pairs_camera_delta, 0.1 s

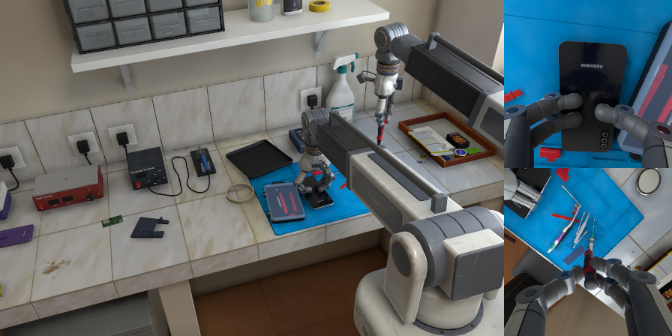R 377 -142 1316, 7 81 58, 47 -54 69, 7, tips 0 -13 145, 12 12 147, -12 10 147. L 188 69 1382, 6 81 59, -94 24 -23, 13, tips 0 16 129, 12 -15 131, -12 -14 131. Camera 896, -7 -81 -59

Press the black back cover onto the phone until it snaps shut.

R: position x=+0 y=+0 z=+0 grip=-7 thumb thumb_x=+0 thumb_y=+5 thumb_z=-2 index index_x=+0 index_y=-6 index_z=-2 middle middle_x=+0 middle_y=-3 middle_z=-1 | L: position x=+1 y=+8 z=+6 rotation rx=+0.1 ry=+0.0 rz=+0.0 grip=-1 thumb thumb_x=+0 thumb_y=+0 thumb_z=+0 index index_x=+0 index_y=+0 index_z=-1 middle middle_x=+0 middle_y=+0 middle_z=-1
